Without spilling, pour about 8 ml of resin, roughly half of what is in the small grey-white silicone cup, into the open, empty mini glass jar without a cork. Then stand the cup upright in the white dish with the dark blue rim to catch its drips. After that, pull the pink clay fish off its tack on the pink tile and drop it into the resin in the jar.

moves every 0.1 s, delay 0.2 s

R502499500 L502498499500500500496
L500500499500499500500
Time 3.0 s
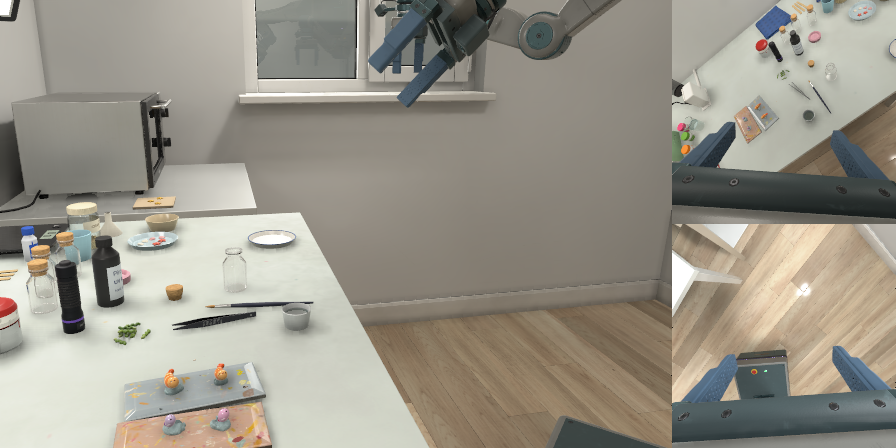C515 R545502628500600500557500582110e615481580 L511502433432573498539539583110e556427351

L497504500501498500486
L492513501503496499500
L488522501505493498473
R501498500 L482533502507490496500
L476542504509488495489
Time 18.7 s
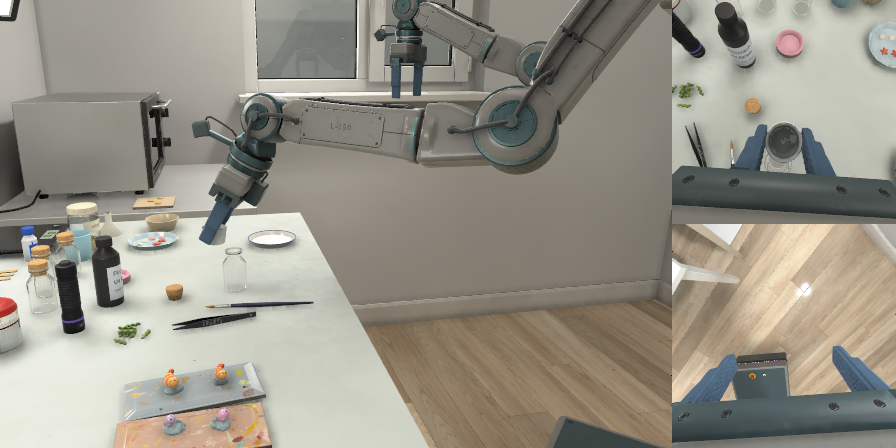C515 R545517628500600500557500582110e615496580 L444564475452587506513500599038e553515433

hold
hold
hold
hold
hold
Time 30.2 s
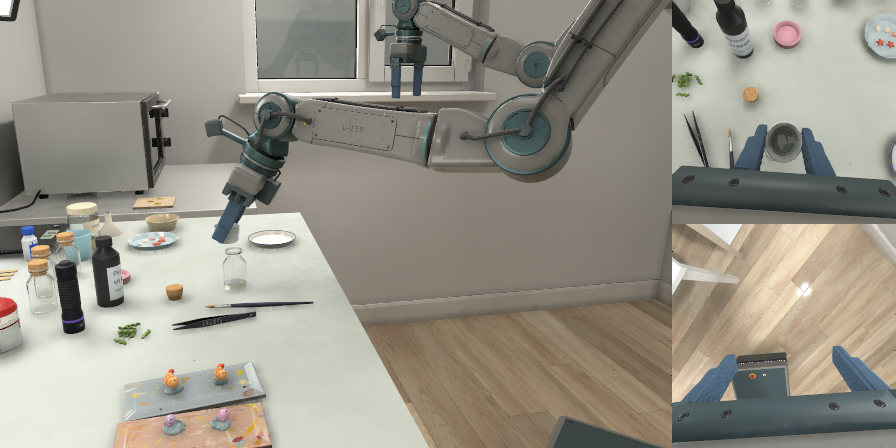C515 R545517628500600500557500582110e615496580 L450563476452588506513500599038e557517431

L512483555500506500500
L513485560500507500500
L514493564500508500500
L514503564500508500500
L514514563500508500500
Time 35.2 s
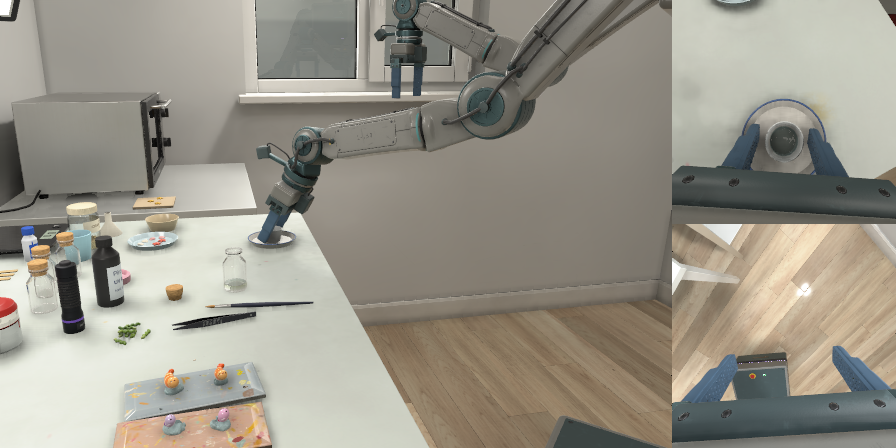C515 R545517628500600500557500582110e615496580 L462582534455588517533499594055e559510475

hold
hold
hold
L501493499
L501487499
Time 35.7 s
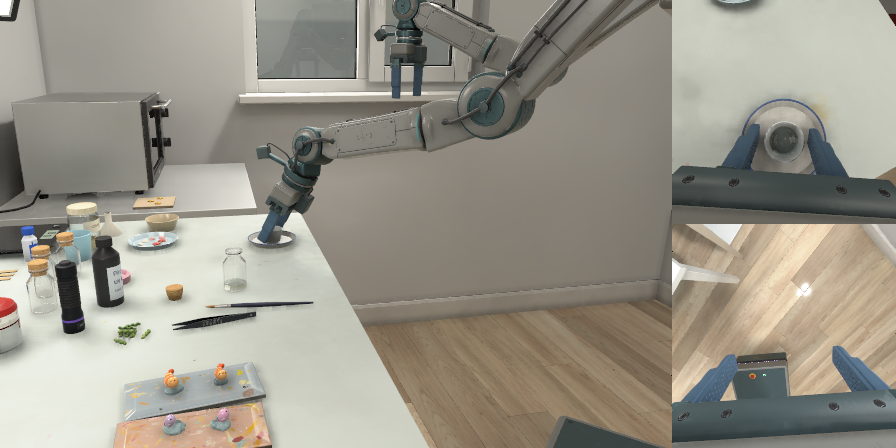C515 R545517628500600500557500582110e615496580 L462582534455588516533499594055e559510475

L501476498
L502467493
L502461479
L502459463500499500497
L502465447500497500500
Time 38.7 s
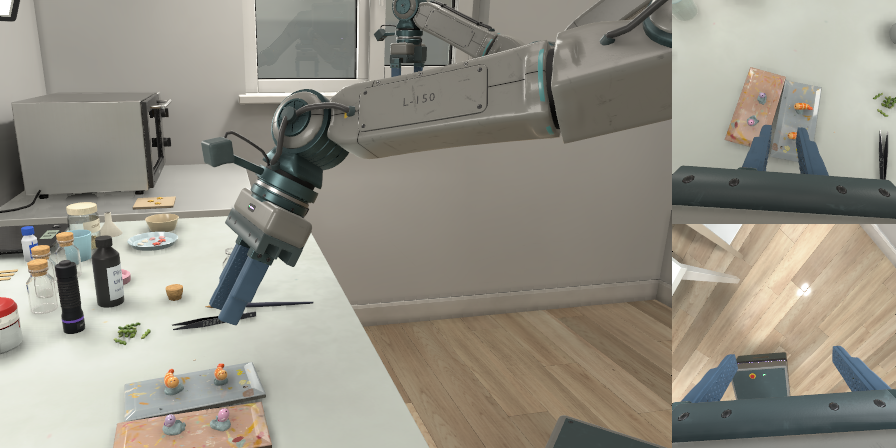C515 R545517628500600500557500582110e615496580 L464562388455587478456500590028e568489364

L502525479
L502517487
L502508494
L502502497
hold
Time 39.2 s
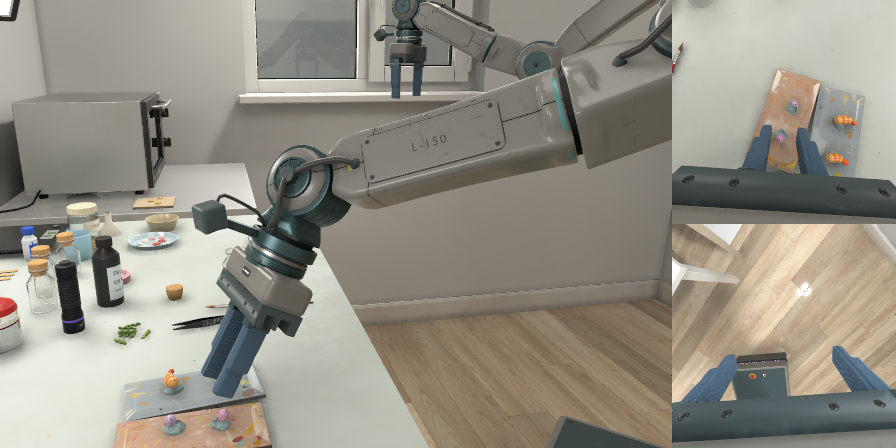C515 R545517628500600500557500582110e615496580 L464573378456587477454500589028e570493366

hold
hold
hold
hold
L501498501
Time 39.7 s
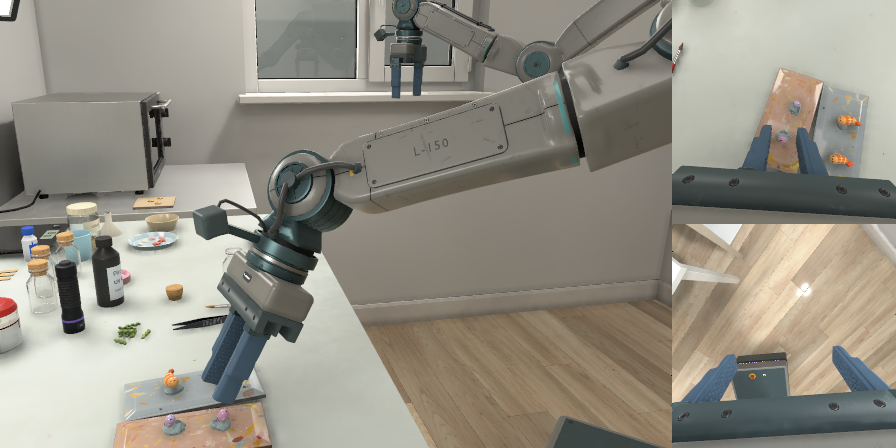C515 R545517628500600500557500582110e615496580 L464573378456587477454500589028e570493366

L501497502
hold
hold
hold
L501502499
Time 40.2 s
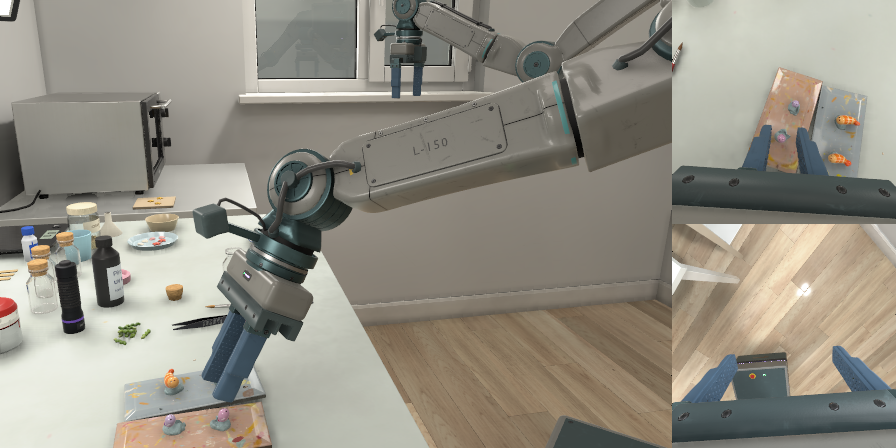C515 R545517628500600500557500582110e615496580 L464573378456587477454500589028e570493366

L501507498
L502514498500501501500
L502518498
L502517499
L501513499
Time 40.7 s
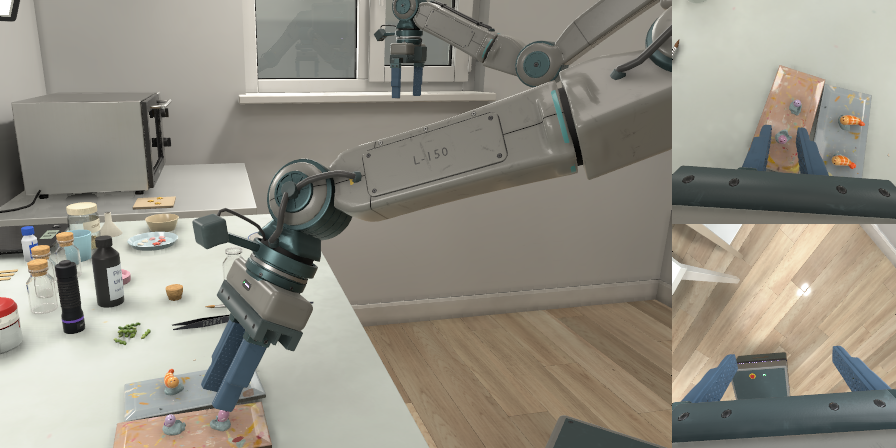C515 R545517628500600500557500582110e615496580 L464576378455587477454500589028e570494367

L501507500
hold
hold
L501498500500500500497
L501498500500500500496
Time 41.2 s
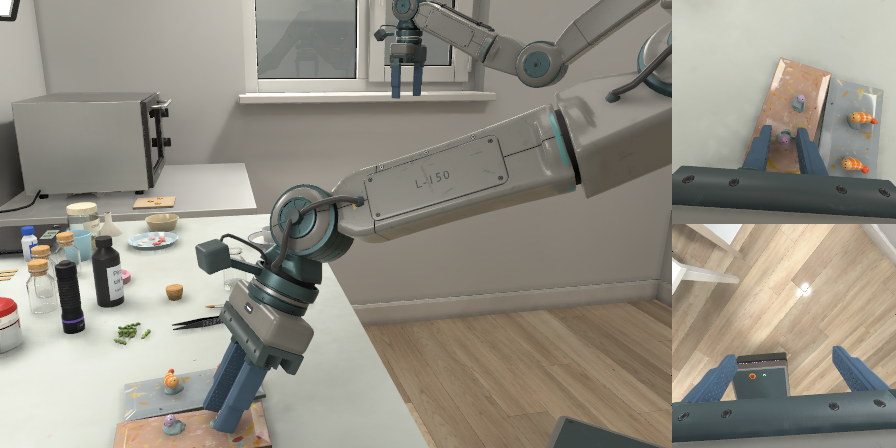C515 R545517628500600500557500582110e615496580 L464581377455586477455500589028e570498370

hold
hold
L502498501500500500497
hold
L502498500500500500497
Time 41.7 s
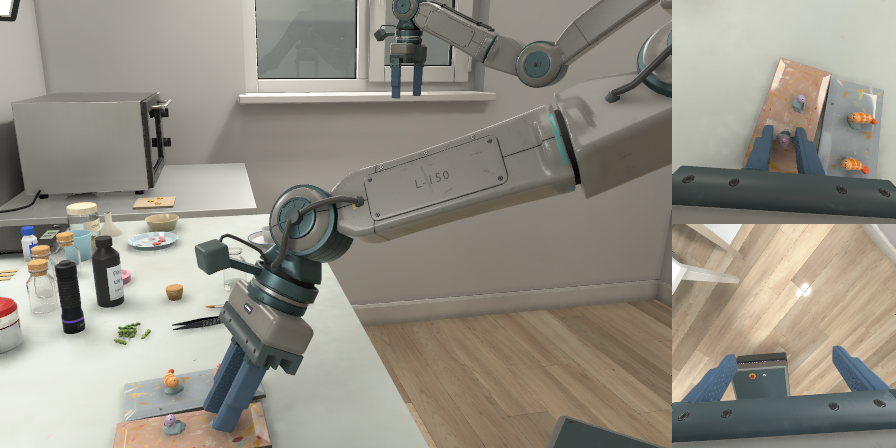C515 R545517628500600500557500582110e615496580 L464581377455586477455500589021e570498370

L501498500
L501498500500500500497
hold
L501498500500500500497
hold
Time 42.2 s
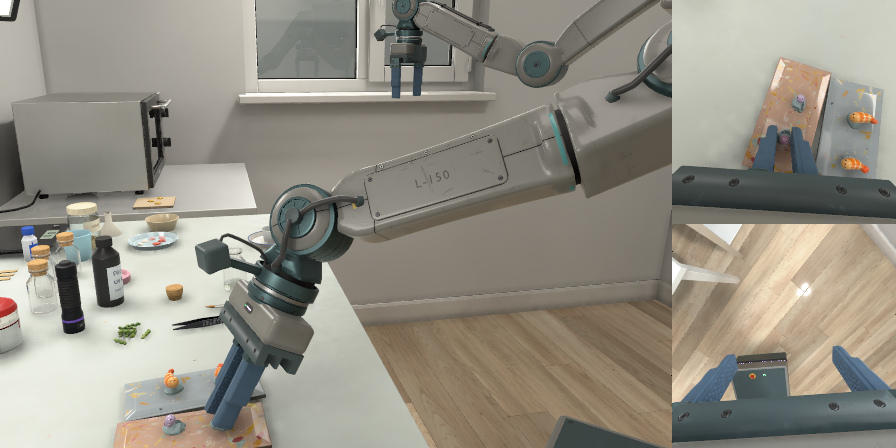C515 R545517628500600500557500582110e615496580 L464581378455586477455500589015e570498370

L501498500500500500497
hold
hold
hold
L501494500
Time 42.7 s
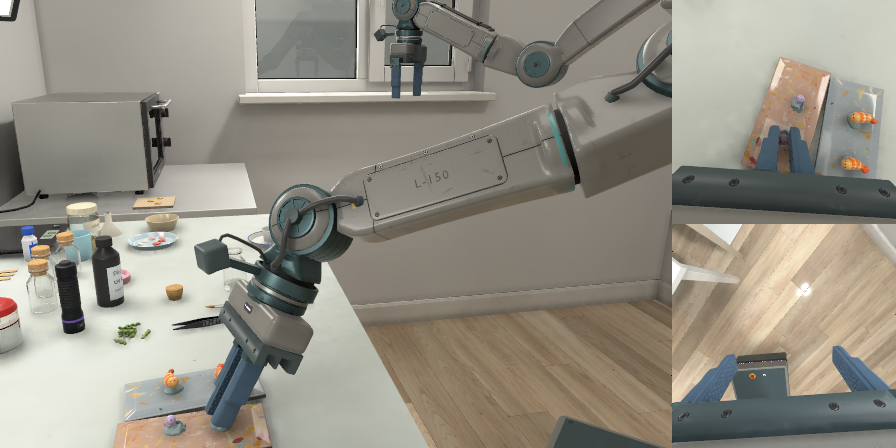C515 R545517628500600500557500582110e615496580 L464581377455587477455500589011e570498371

L502489500
L502482500
L502477500
L501477501
L501481500
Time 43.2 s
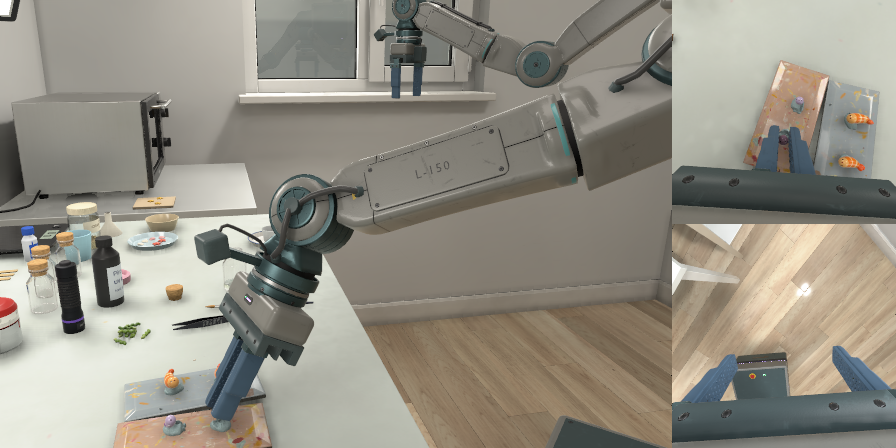C515 R545517628500600500557500582110e615496580 L464578377455587477455500589011e570496369

L501489500
hold
L501497500
hold
hold
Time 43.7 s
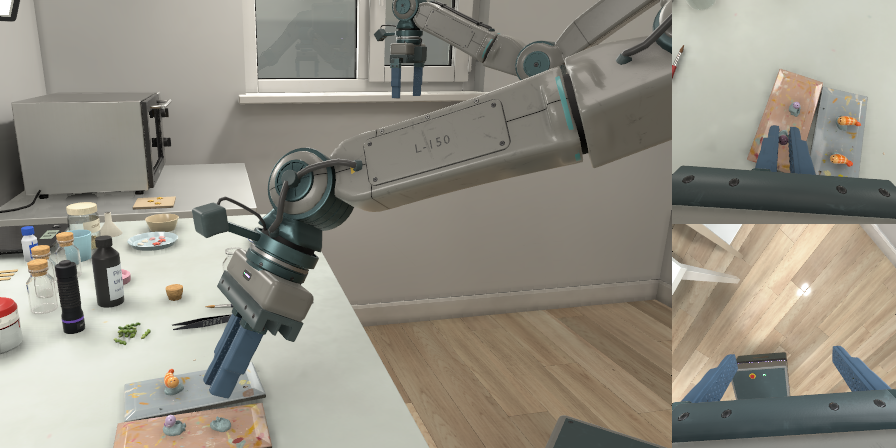C515 R545517628500600500557500582110e615496580 L464572378455587477455500589011e570492365

L501494503
L500489507
L499481515
L498475524
L496471536500503501500
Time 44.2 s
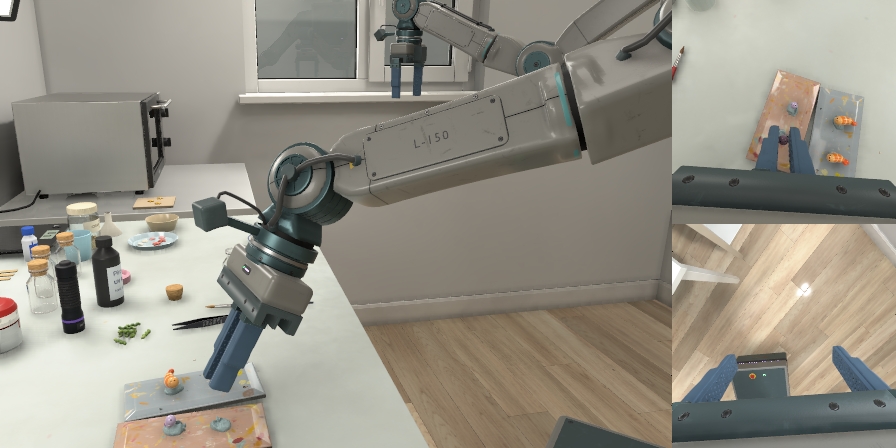C515 R545517628500600500557500582110e615496580 L464570379455587477455500589011e570491365

L494469547500505501500
L493473557500509500500
L492479564500511500500
L491485568500513500500
L491488569500513500500
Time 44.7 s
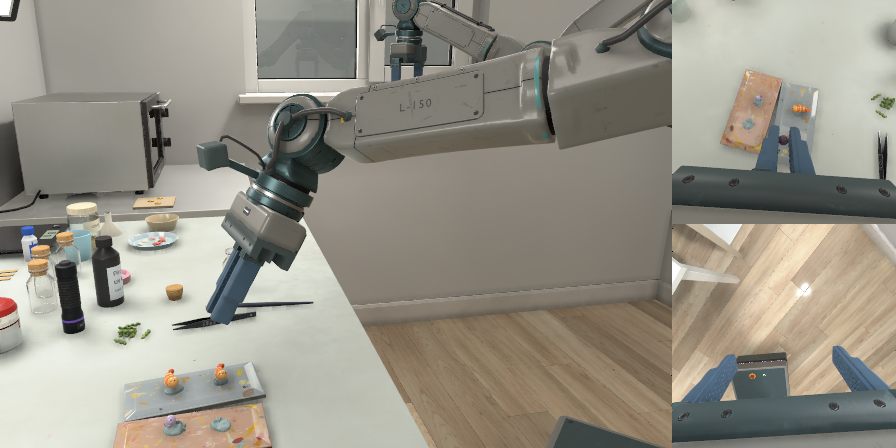C515 R545517628500600500557500582110e615496580 L462560396454586480461500592011e567492367

L491491570500514500500
L491494570501514500500
L491497570501514501500
L491499570500514501500
L491503570500514501500
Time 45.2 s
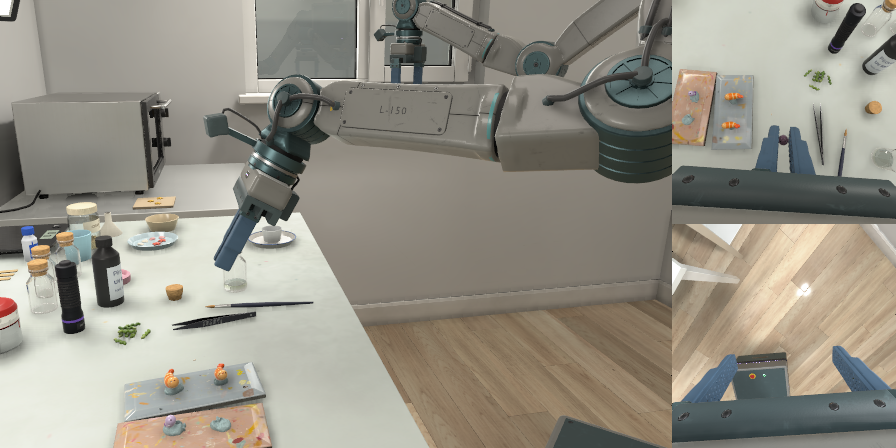C515 R545517628500600500557500582110e615496580 L458556429451587491482500598011e564508389

L491505569500514500500
L492507568500514500500
L493508565500513500500
L494507557500512500500
L495506547500510501500
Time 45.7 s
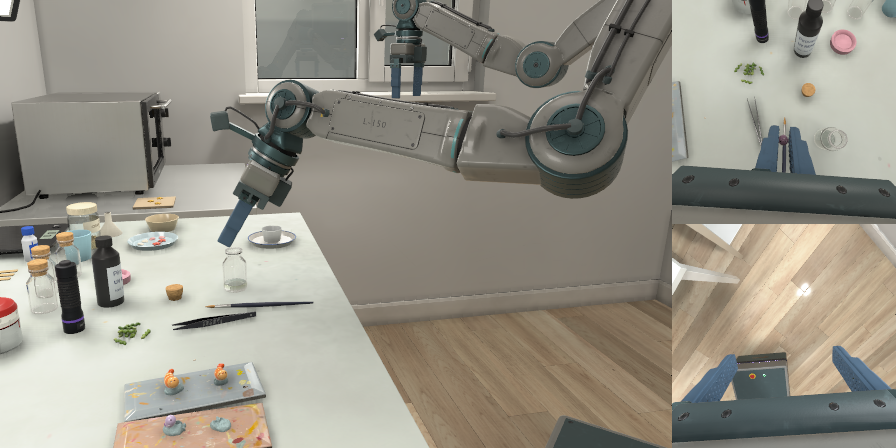C515 R545517628500600500557500582110e615496580 L454559458450587501502500600011e561517414

L496503534500507501500
L498502523501505501500
L500500513
hold
hold
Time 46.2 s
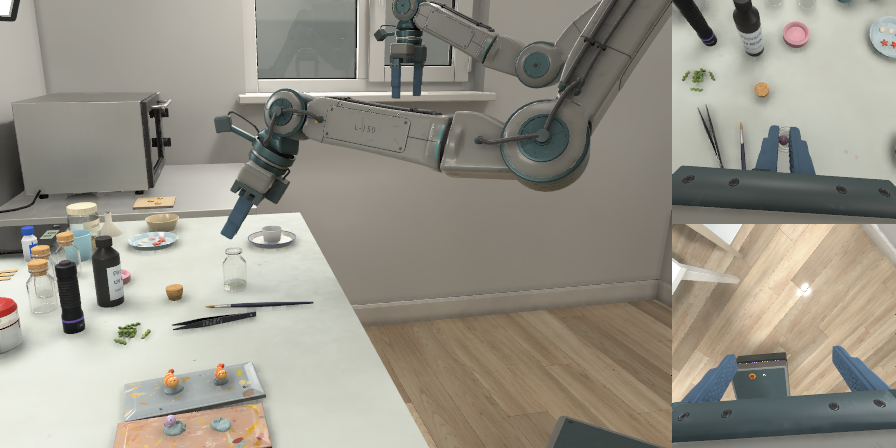C515 R545517628500600500557500582110e615496580 L452562472450586506512500599011e560519425

L501498500500500500500
hold
L501499500
L501504499
L501508499
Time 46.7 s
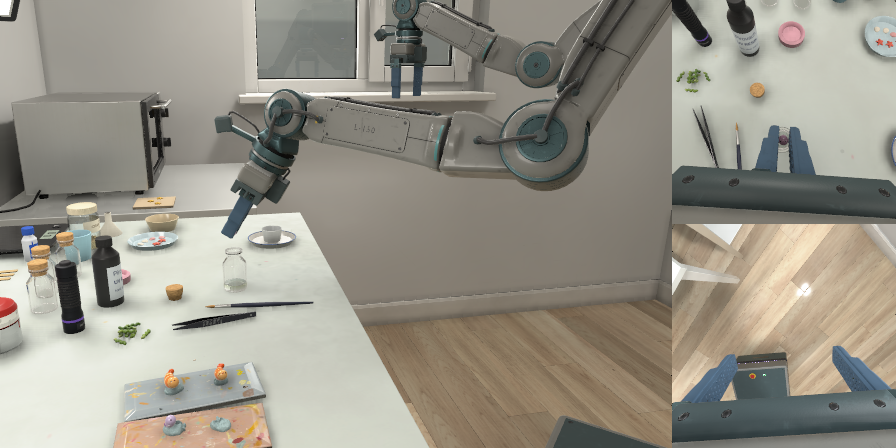C515 R545517628500600500557500582110e615496580 L452562473450586507513500599011e560519426

L501512499499500499500
L501512499499500499517
L501508500
hold
hold
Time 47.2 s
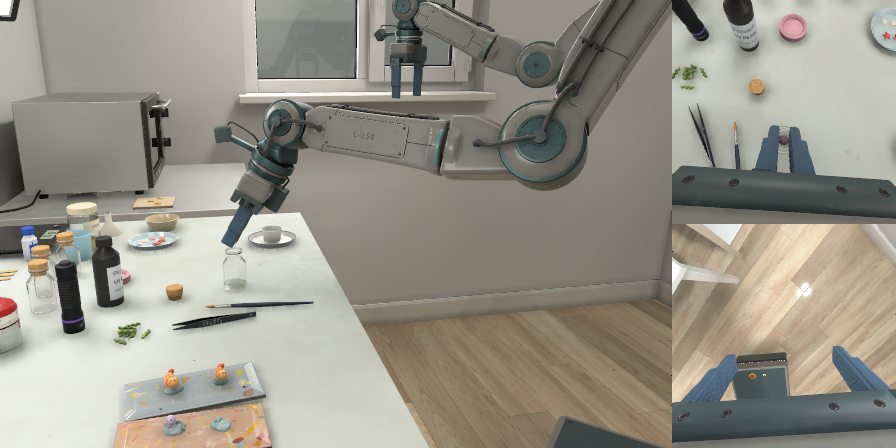C515 R545517628500600500557500582110e615496580 L452566473451587506513500599011e560519428

hold
hold
hold
hold
L502494500500500500503
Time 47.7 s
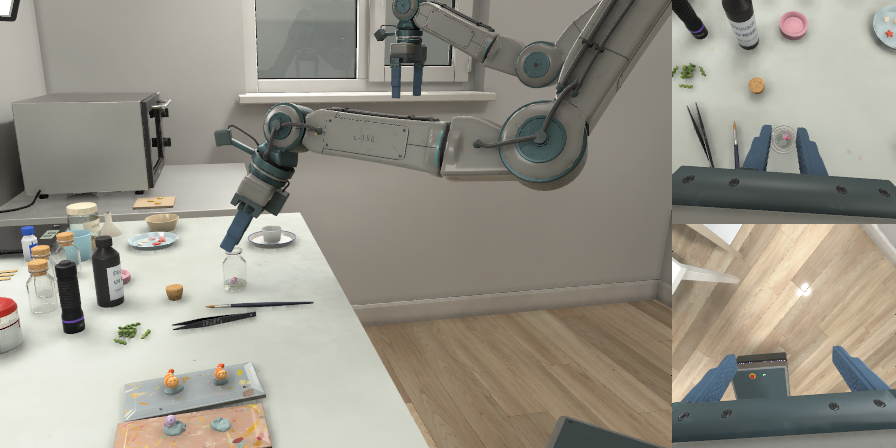C515 R545517628500600500557500582110e615496580 L452567472451587506513500599028e560519428

L505488499500500500511
L509478499
L512470498500500500522
L516460498
L519454498500500500512
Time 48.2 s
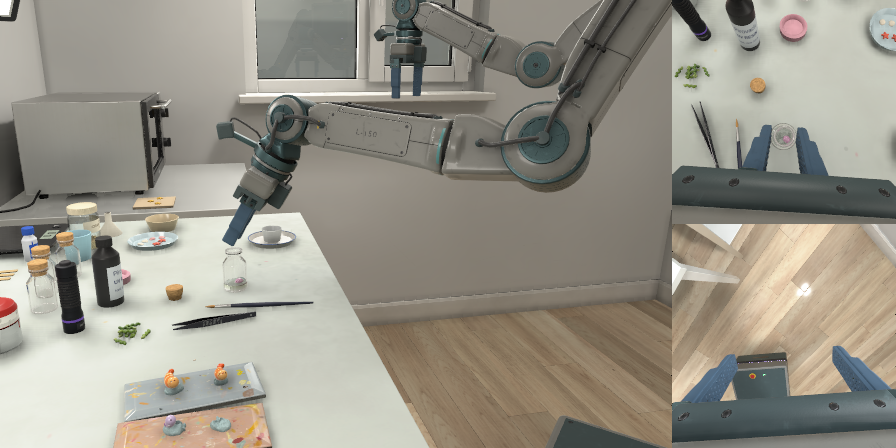C515 R545517628500600500557500582110e615496580 L454563472451587506513500599034e561519426

L519455499
L516460499500500500503
L512469499
L509478499
L506487499
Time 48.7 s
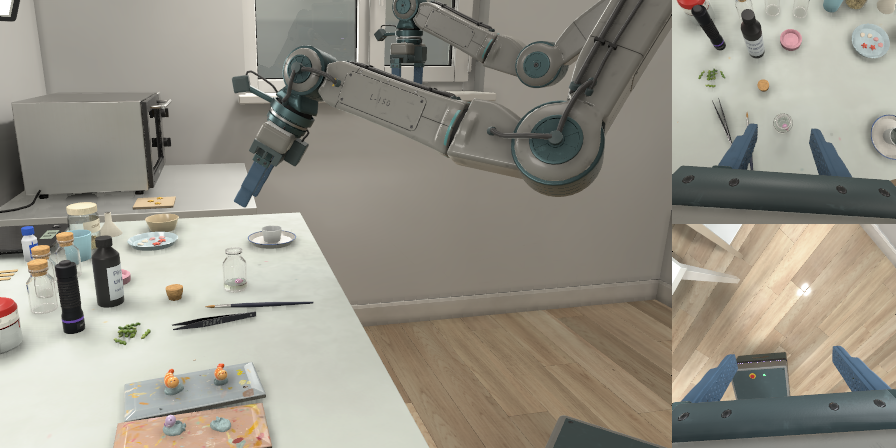C515 R545517628500600500557500582110e615496580 L461544471450587506513500599060e562519420

hold
hold
hold
hold
hold
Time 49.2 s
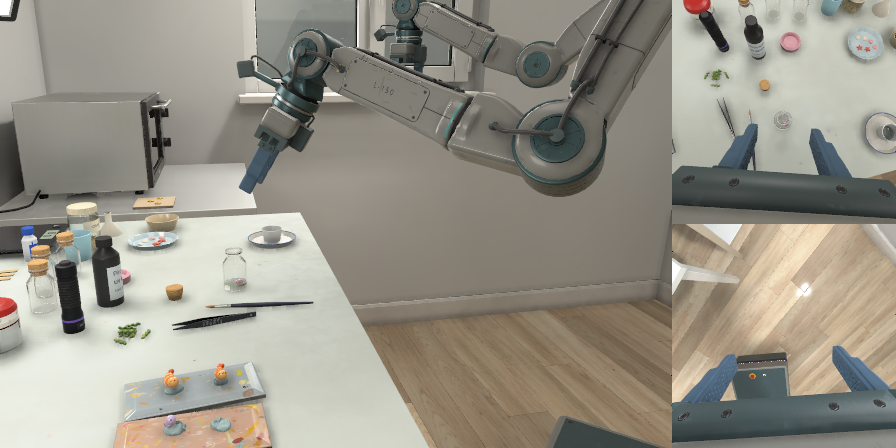C515 R545517628500600500557500582110e615496580 L462541471451587506513500599060e562519419

hold
hold
hold
hold
hold
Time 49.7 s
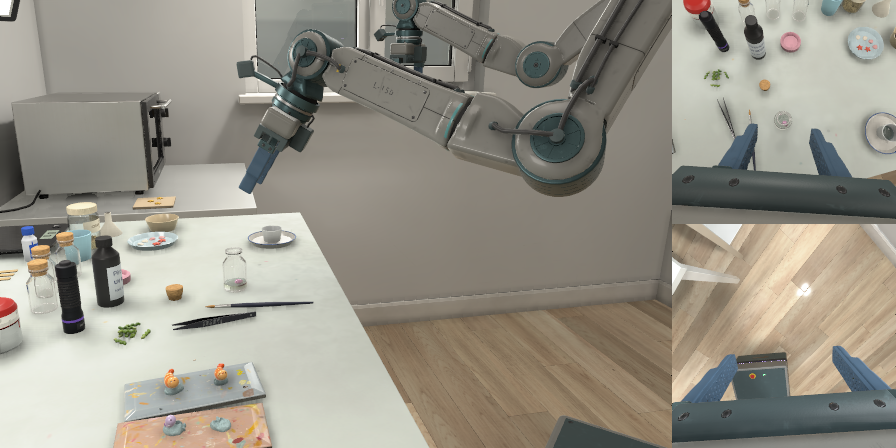C515 R545517628500600500557500582110e615496580 L462541471451587506513500599060e562519419

hold
hold
hold
hold
hold
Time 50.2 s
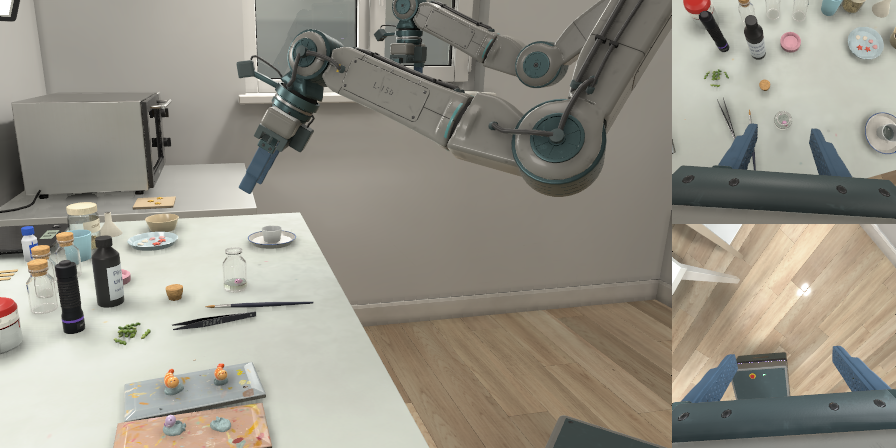C515 R545517628500600500557500582110e615496580 L462541471451587506513500599060e562519419

hold
hold
hold
hold
hold
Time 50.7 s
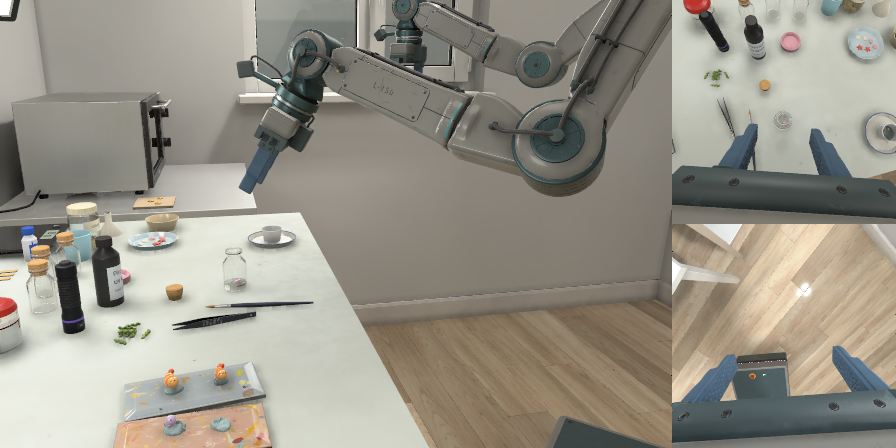C515 R545517628500600500557500582110e615496580 L462541471451587506513500599060e562519419

hold
hold
hold
hold
hold
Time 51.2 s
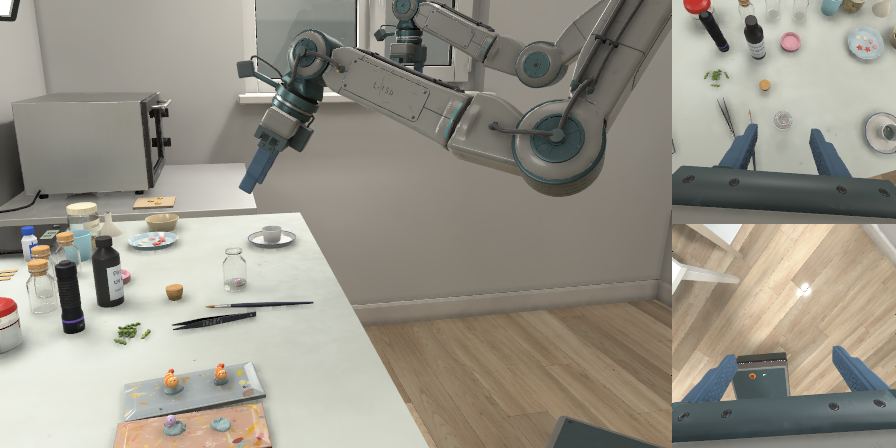C515 R545517628500600500557500582110e615496580 L462541471451587506513500599060e562519419

hold
hold
hold
hold
hold
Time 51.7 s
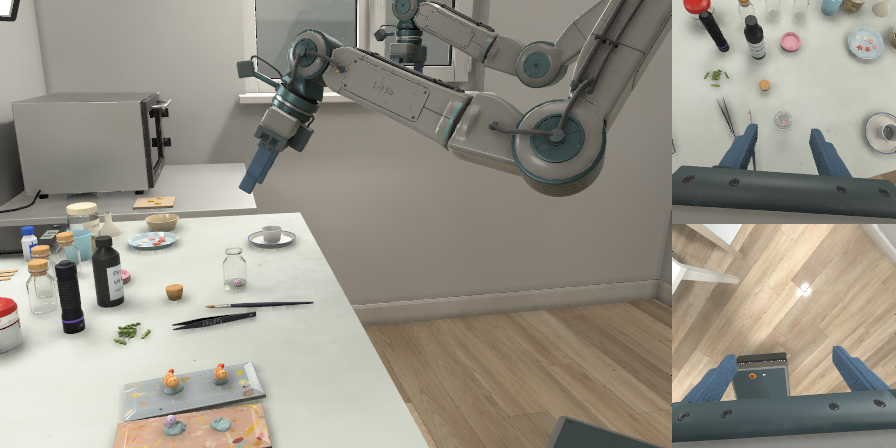C515 R545517628500600500557500582110e615496580 L462541471451587506513500599060e562519419

hold
hold
hold
hold
hold
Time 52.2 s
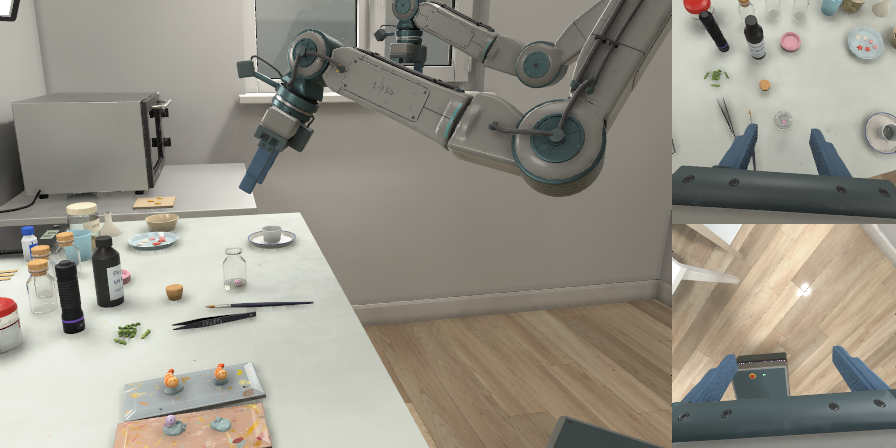C515 R545517628500600500557500582110e615496580 L462541471451587506513500599060e562519419

hold
hold
hold
hold
hold
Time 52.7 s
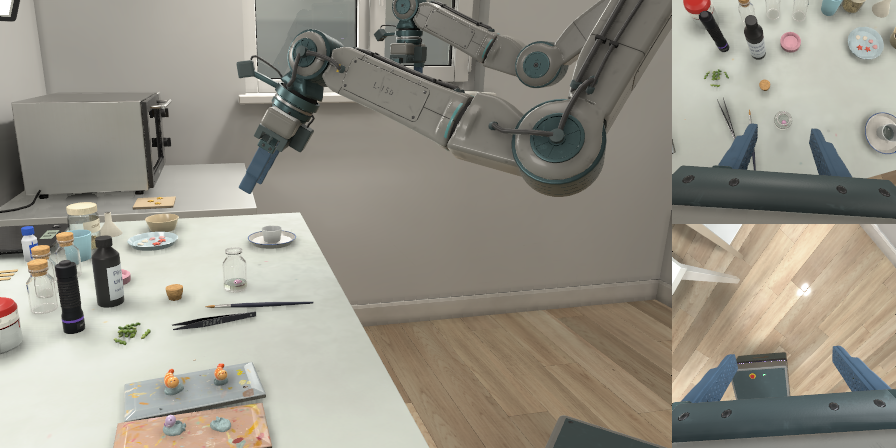C515 R545517628500600500557500582110e615496580 L462541471451587506513500599060e562519419

hold
hold
hold
hold
hold
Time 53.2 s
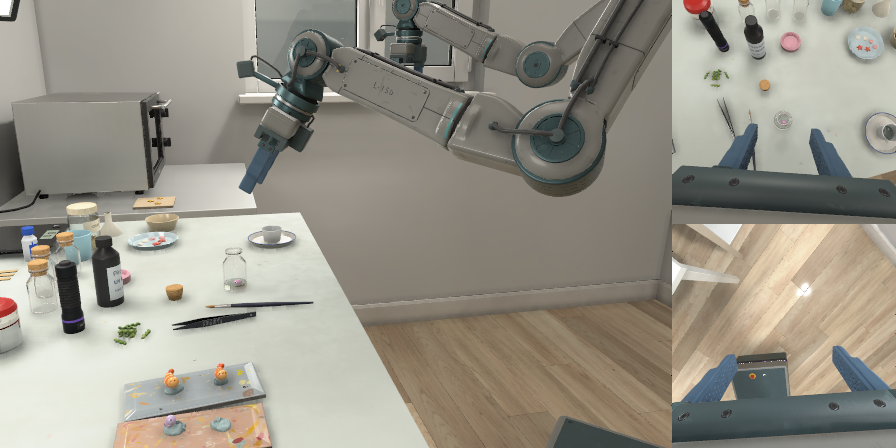C515 R545517628500600500557500582110e615496580 L462541471451587506513500599060e562519419

done
